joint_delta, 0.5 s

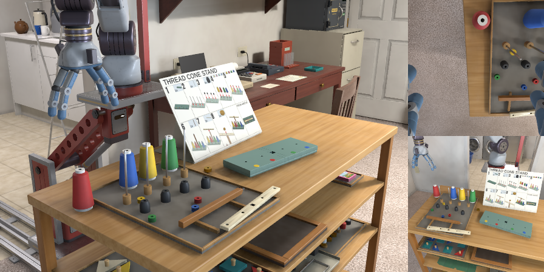R joints 47 40 76 0 64 -137, 654 -484 295, 0 0 -100, 0 100 0, 126, tips 18 -73 147, 18 73 147, -18 73 147, -18 -73 147. Torso joints 535. Base. Camera 1522 -1093 564, -61 73 -32, 77 64 0

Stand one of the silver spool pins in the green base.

R452439603500458548470t500516500i500481500m500481500r500519500 B500500500
